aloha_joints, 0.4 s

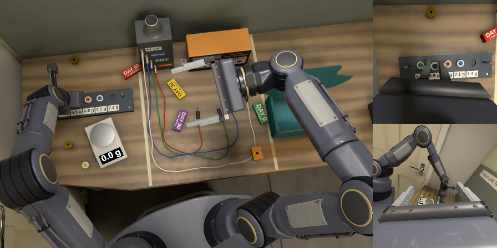R joints -9 -3 -15 111 61 80 47, 365 -97 1231, 11 98 -17, 91 -3 42, 110. L joints -13 42 -22 91 7 27 152, 596 200 892, 36 -13 -92, -32 -95 1, 21. Torso joints 501. Base. Camera 109 -14 1965, 26 -9 -96, -32 -95 0
[-0.235, 0.733, -0.378, 1.587, 0.119, 0.477, 2.649, 0.19, -0.154, -0.055, -0.257, 1.930, 1.066, 1.396, 0.825, 1.00, 0.501, 0.000, 0.000, 0.000]

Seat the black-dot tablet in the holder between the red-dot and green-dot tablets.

[-0.214, 0.756, -0.366, 1.590, 0.128, 0.442, 2.633, 0.16, -0.154, -0.054, -0.257, 1.930, 1.066, 1.396, 0.825, 1.00, 0.501, 0.000, 0.000, 0.000]
